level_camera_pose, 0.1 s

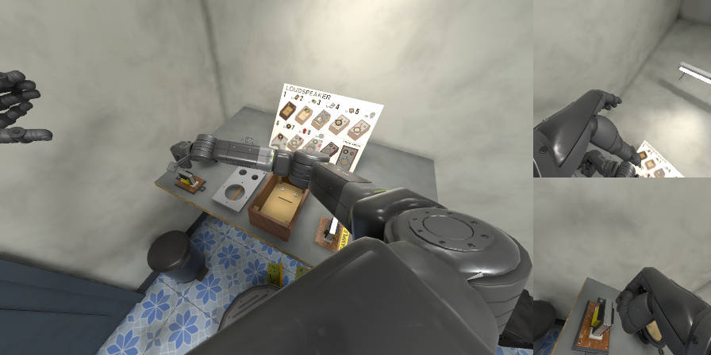R -326 500 476, -32 94 12, -74 -33 59, 0, tips 22 45 82, 17 49 125, 6 43 75, -10 40 66, -23 39 61. L -356 137 251, 77 7 63, 58 34 -74, 96, tips 15 12 123, 21 -106 124, 4 -106 125, -13 -107 122, -28 -104 102. Base. Head -29 50. Camera 614, 0 77 64, 100 0 0
R418625369468594512426467559000t500500500i500500500m500500500r500500500l500500500 L411534313577507563558534426096t500500500i500500500m500500500r500500500l500500500 B500500500 E500500

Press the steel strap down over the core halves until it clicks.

R418627369t499498500m500500499l500500499
